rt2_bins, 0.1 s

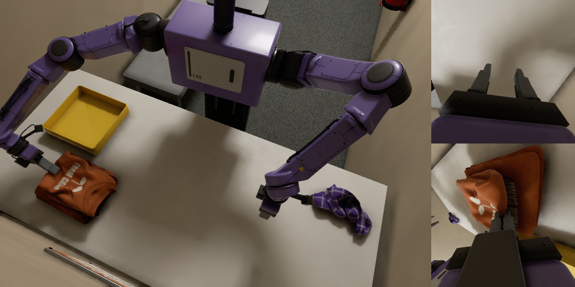R 543 -465 108, 6 62 -78, -10 -78 -62, 8. L 448 293 192, 0 0 -100, 100 -8 0, 50. Base. Camera 770 210 1093, -47 -14 -87, -33 94 2

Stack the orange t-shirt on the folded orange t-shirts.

0 128 126 127 132 126 127 243 128 128 128 128 128 128 118 128 128 128
